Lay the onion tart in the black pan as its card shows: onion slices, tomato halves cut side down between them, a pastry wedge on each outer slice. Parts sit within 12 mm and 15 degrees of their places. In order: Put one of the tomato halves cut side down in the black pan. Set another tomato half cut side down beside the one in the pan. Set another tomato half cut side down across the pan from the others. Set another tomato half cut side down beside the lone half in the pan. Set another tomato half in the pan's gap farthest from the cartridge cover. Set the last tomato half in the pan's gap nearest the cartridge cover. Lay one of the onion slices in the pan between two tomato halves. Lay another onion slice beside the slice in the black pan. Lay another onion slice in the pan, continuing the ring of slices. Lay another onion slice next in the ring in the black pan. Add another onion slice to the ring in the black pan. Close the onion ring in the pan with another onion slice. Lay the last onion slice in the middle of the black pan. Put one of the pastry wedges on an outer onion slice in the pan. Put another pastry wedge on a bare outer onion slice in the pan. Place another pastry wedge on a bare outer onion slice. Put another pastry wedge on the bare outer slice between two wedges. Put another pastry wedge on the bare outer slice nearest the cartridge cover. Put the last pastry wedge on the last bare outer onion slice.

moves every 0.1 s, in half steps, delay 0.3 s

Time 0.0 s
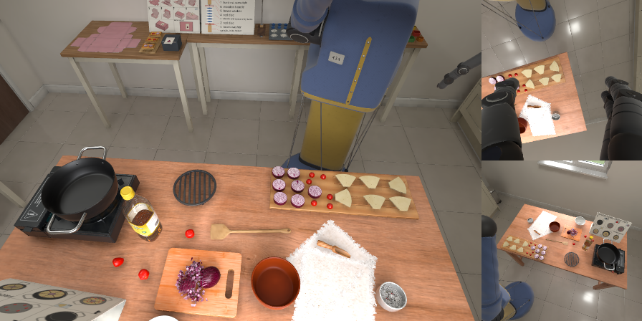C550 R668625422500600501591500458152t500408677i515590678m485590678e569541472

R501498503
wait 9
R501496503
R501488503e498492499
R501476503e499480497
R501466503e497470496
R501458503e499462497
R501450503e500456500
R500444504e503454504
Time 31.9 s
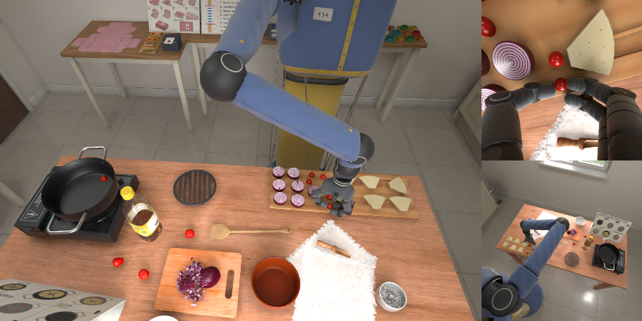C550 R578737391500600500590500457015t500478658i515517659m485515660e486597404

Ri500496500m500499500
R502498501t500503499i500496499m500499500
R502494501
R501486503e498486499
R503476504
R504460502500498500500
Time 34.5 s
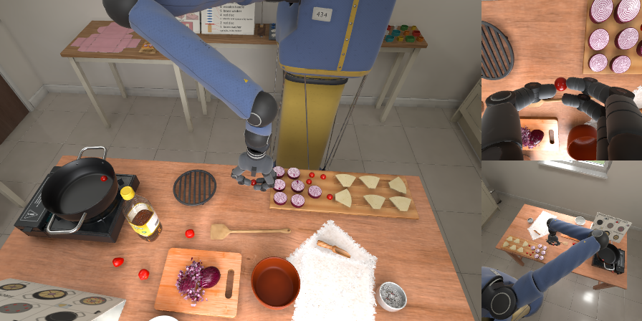C550 R499703396497600505599504486012t500479659i515516661m485511659e422564446

R397482509503488504500e457494561
R396484511503488504500e460496560
R397484509504488502500e464498558
R397484509504486502500e472496551
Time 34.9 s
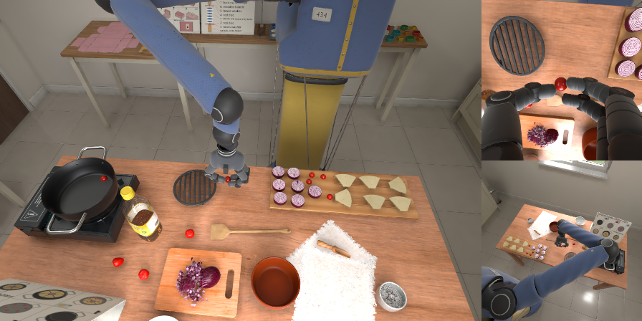C550 R476700397496600507600504496012t500479659i515516661m485511659e412562460

R397484509504486502500e472498551
R398484510504488502500e474502547
R397484509504488502500e480498541
R398486510503488504500i500495497e484496537
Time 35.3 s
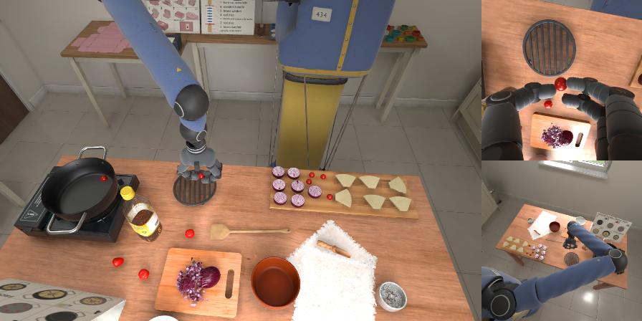C550 R453697398495600509600505506012t500479659i515516661m485511659e404561473

R397484509503488504500
R397482509504488502500
R398484510504488502500
R398486510504488502500e492500518
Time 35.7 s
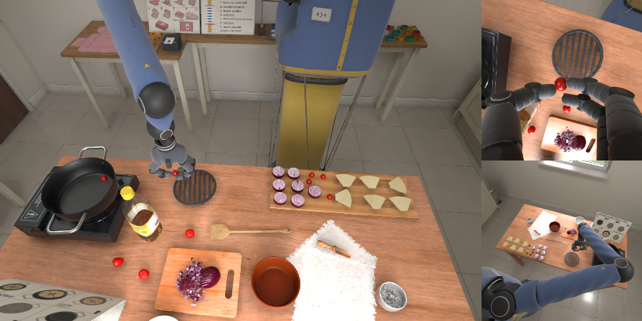C550 R430695400494599510599505515012t500479659i515516661m485511659e399560483

R397484509504488502500e496496511
R397484509503490504500e496498511
R398484510503490504500
R399484508504488502500
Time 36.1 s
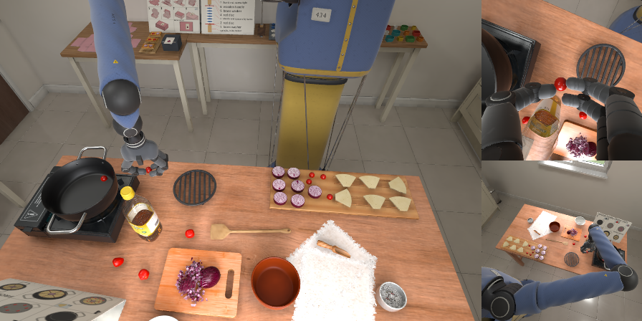C550 R407692401493599512597504525012t500479659i515516661m485511659e397559489

R397486509504490502500e496522500
R396486511504490502500e496528495
R396486511503490504500e500516491
R398486510503492504500e507506479
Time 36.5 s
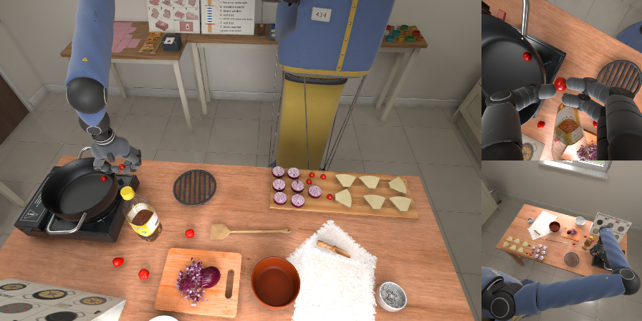C550 R384689403492599514594503533012t500479659i515516660m485511659e395561492

R399486508501492503500e509506471
R408488509502492501500e508518468
R423490508503492504500e507530467
R443494505503494504500
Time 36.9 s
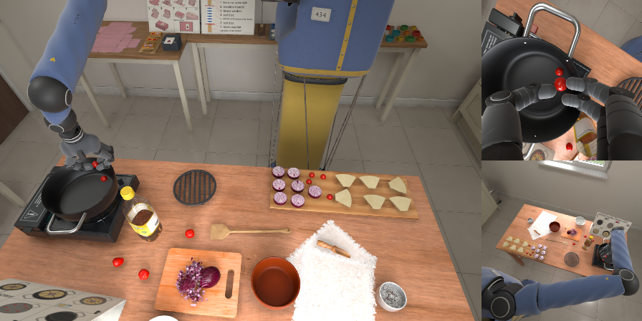C550 R360687404491598515592502539012t500479659i515516660m485511659e396563490

R461496504501494503500
R482498504
R495496504501498503500
hold
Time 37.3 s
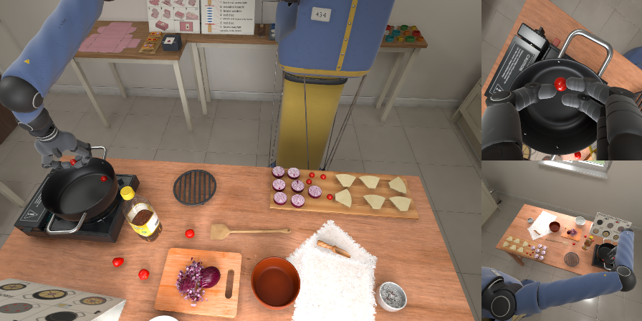C550 R344686405490598516590502544012t500479659i515516660m485511659e397566486

hold
hold
hold
R504520500
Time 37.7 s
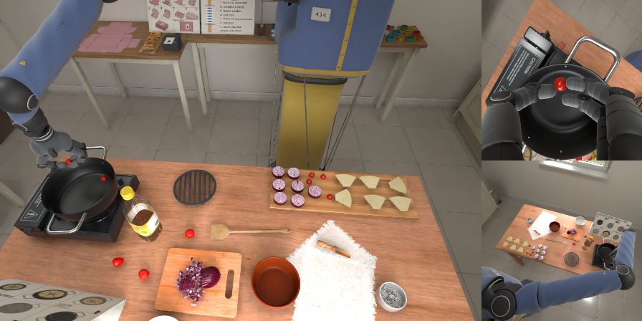C550 R342686406489598517589502545012t500479659i515516660m485511659e397566486

R506548501
R506574501
R504586500500498500500
R504574502
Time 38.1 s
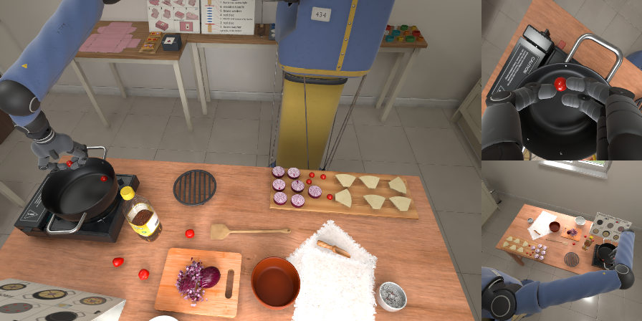C550 R342692405489598517589502545012t500479659i515516660m485511659e397569484

R504552502499500502500e503550481
R504530505e505542487
R506522506
R505510503
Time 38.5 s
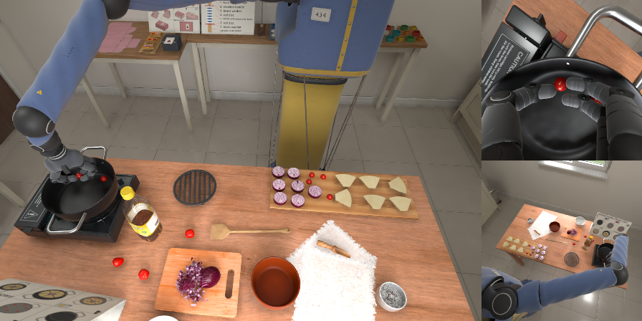C550 R342708405489598518589502546012t500479659i515516660m485511659e398578480

R502502501
hold
hold
R502498501t500503499i500496498
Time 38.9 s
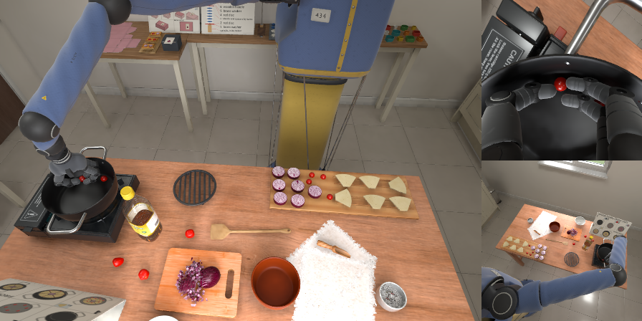C550 R343712405489598517589502546011t500479659i515516660m485510658e398580481

R502496501t500501500i500499500m500500501
Rt500499500i500501500m500501500
Rt500497500i500502500m500502500
R504490505t500496500i500504500m500504500
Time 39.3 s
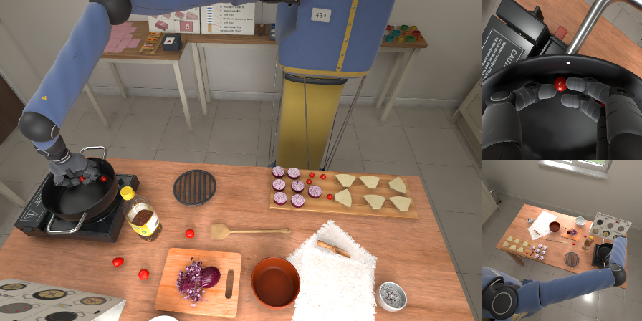C550 R343712405489598517589502546011t500479659i515516661m485510658e398581480

R504482505t500495500i500505500m500505501
R504462502t500498500i500505500m500509502
R506438501m500508502
R516416504501500498500i500501499m500506501
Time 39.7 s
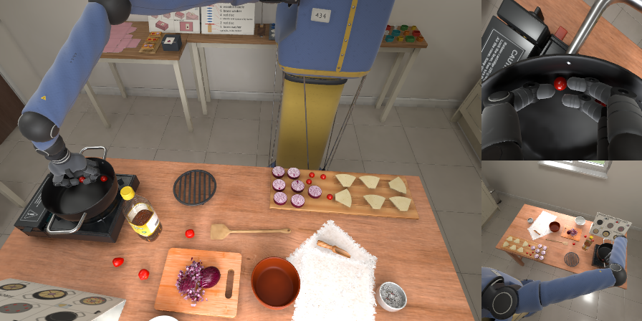C550 R343711405489598517589502546019t500475659i515520661m485513658e397580481

R530406507499498497500t500501500
R560422508m500502501
R590448511501498498500e493476526
R607468513501496498500e492484527
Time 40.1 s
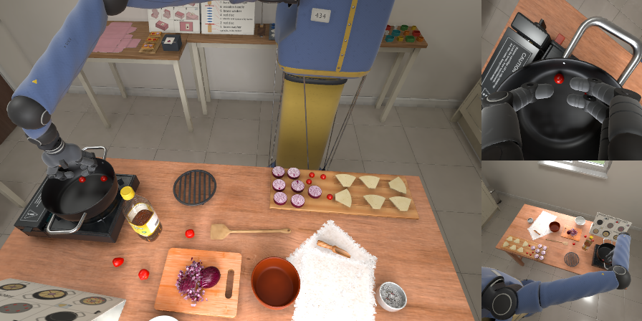C550 R345695405489598516588502547024t500475659i515522660m485521659e395572488

R611480511499496497500e493492521
R612488512500496496500e495498518
R612492512500496496500e497500510
R614498513500496496500e497504510
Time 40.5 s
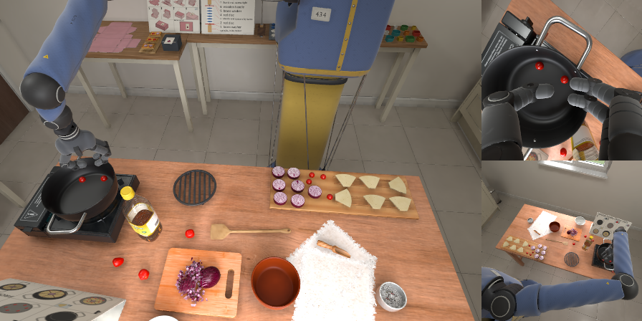C550 R366687408489598515587503549024t500476659i515522660m485522660e392567497

R616504514500496496500e499506502
R614508513500496496500e500508496
R612510512500496496500e500504496
R614514513498494495500e502508488
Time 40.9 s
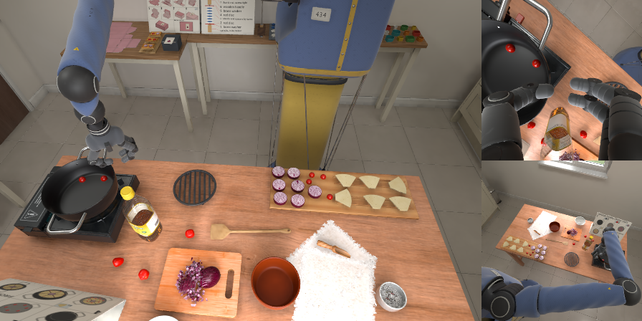C550 R390686410490599514586502552024t500476659i515522660m485522660e391567501

R614514513498494495500e503506486
R612516512498496495500e505508478
R612516512498496495500e507506474
R611518513498494495500e509504471
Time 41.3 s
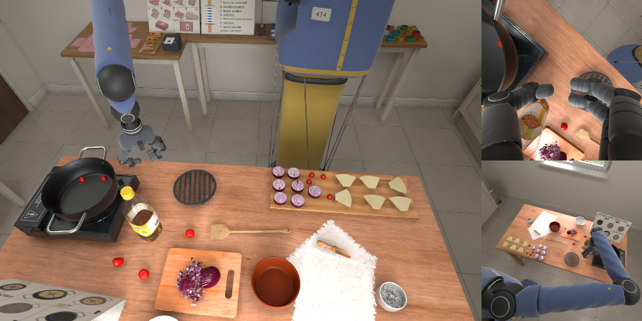C550 R413689413491599512584501555024t500476659i515522660m485522660e392567500

R614520513498494495500
R612518512497494496500
R611518513497494496500
R612520512498494495500e517506452
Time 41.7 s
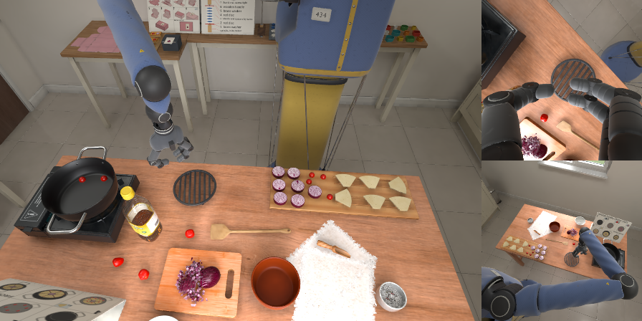C550 R437693415492599510581500558024t500476659i515522660m485522660e394568493

R611520511498494495500e524504445
R612522512497494496500e527508439
R612522512497494496500e527512439
R611520513498494495500e533514436
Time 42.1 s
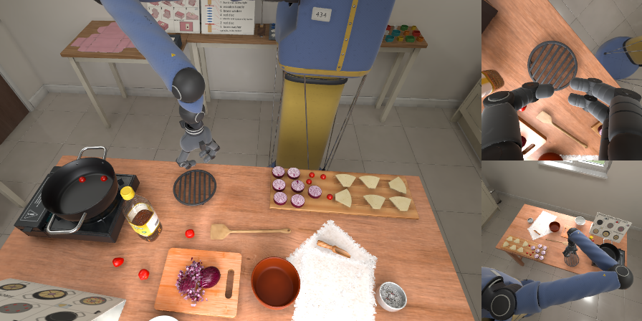C550 R460698417494599509579500562024t500476659i515522660m485522660e398568481

R611520513497494496500e534516434
R611520511497494496500e538518432
R609520510497494496500e544516428
R610524512497494496500e550522427
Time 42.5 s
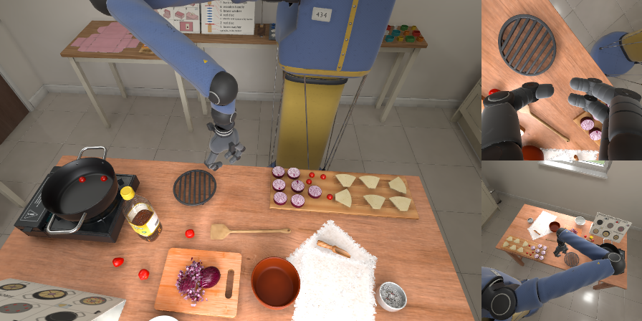C550 R484703420495600507576500565024t500476659i515522660m485522660e407570465

R610522512497496496500e554524427
R611522513497496496500e558530427
R608520512497494496500e565528428
R610522512497494496500e569528428
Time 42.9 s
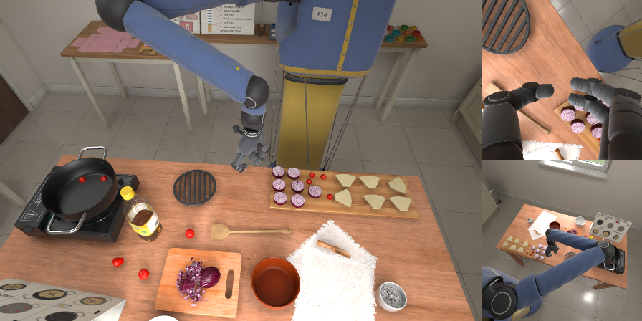C550 R508708423496600505573499568024t500476659i515522660m485522660e420574447

R609522510497494496500e572530432
R608522512497494496500e583534432
R608522512
R608522512496496498500
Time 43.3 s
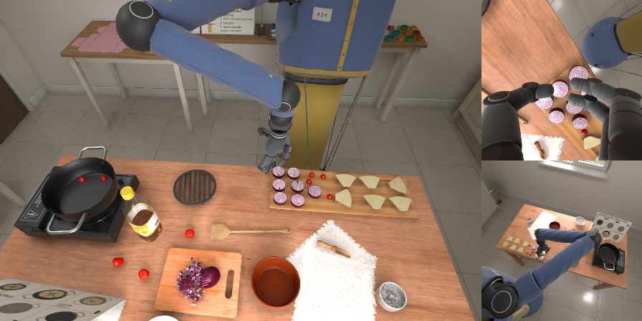C550 R531714425498600503570499571024t500476659i515522660m485522660e437580429

R607524513496496498500
R610522512497496496500e596534450
R607522513499496497500e594530454
R593518510498496499500
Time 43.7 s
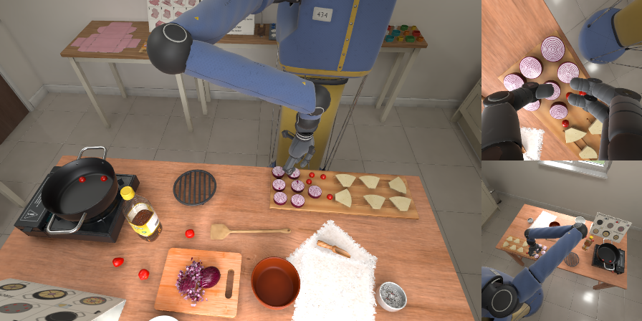C550 R554719427498600501568500573024t500476659i515522660m485522660e459587415

R573516508498496499500
R552510506496496498500
R534506505
R516500504
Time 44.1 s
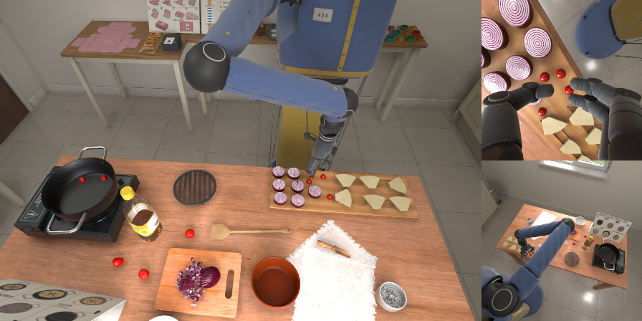C550 R575724429499600501566500575024t500476659i515522660m485522660e479593406

hold
hold
hold
hold
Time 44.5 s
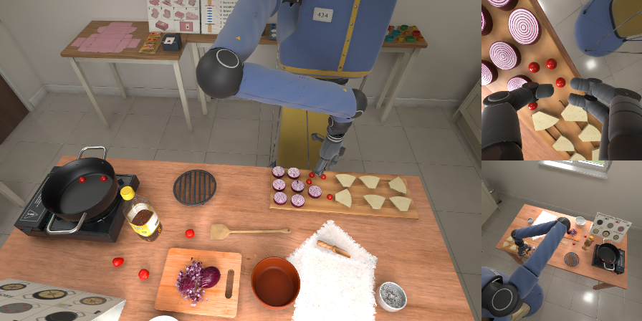C550 R578725430500600500565500576024t500476659i515522660m485522660e483595405

R503514499t500498500i500502501m500502500
R501532498i500502501
R501538498i500502500
R500536500501500498500e490524506
R501532503
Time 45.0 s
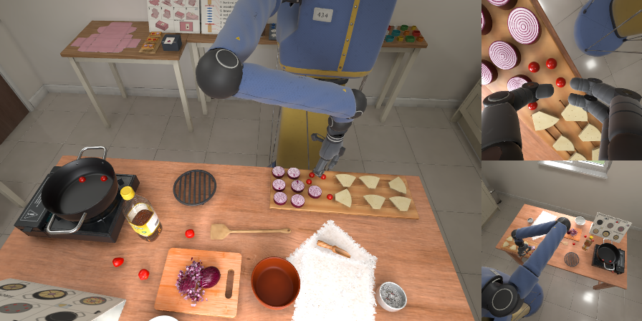C550 R578727430500600500565500576026t500475659i515523660m485523660e483598405

R502526501
R502516501
R502508501
R502504501
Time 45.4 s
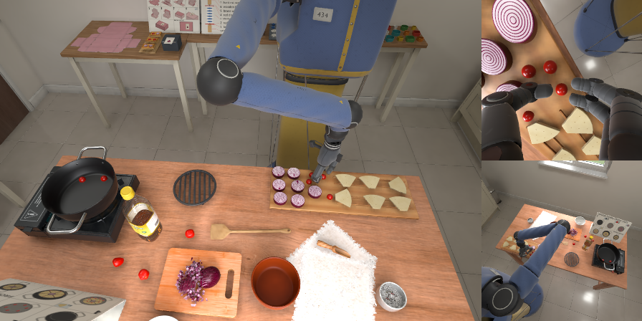C550 R578735429501600501565499576028t500474659i515525660m485524660e483603406

Rm500501500
hold
hold
Ri500500501
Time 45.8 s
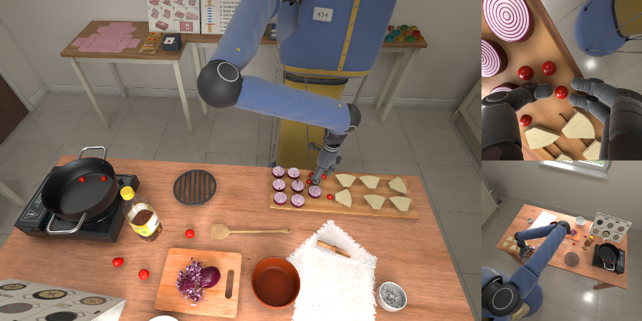C550 R578736429501600500565499576028t500474658i515525660m485524660e483604406

hold
Rt500504500i500497501m500497501
Rt500507501i500493501m500494501
R501500503t500502500i500499500m500499500
Rt500502499i500499499m500498499
Rt500502499i500499499m500498499
hold
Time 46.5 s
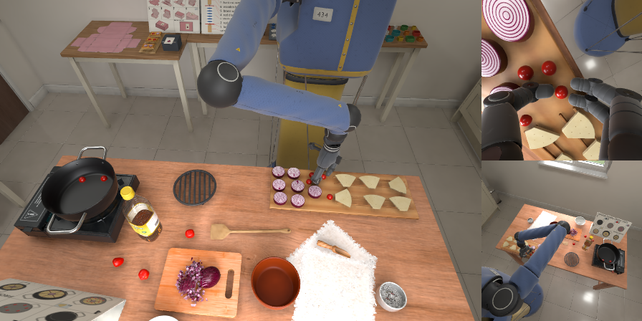C550 R578736429501600500565499576020t500479659i515521660m485521660e483604406

hold
Ri500499500
Ri500499500m500499500
hold
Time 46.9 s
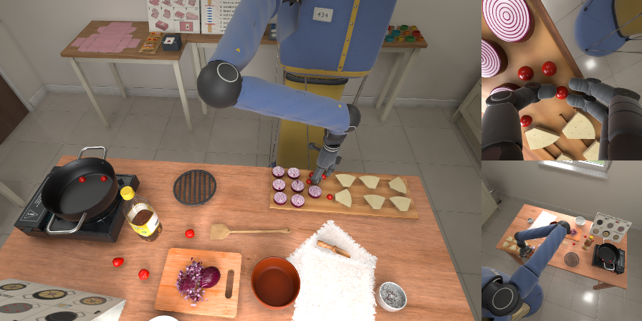C550 R578737429501600500565499576017t500480658i515520659m485519659e483604406

Rt500501499i500499500m500498500
hold
Rt500502500
hold
R504494502
R504488502i500499500
